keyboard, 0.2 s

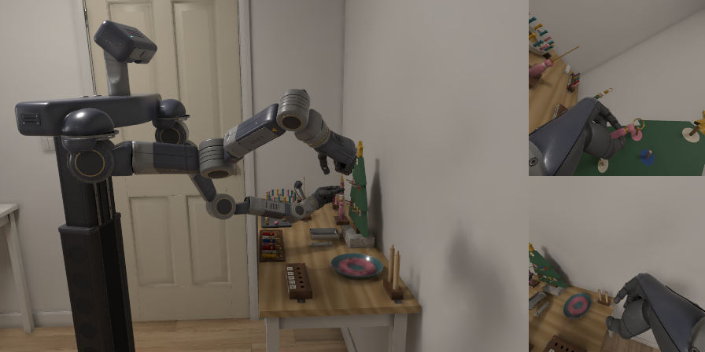R 173 227 983, 0 82 57, 100 -1 2, 14, tips 15 26 124, 15 67 126, 7 43 75, -10 41 66, -22 39 59. L 302 450 1594, 98 -22 3, 3 0 -100, 4, tips 15 -33 124, 16 -60 125, 6 -45 63, -10 -43 56, -22 -41 51. Base. Camera 664, -1 24 97, 100 2 0

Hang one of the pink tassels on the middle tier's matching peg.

L> d6 f1 e2 x4
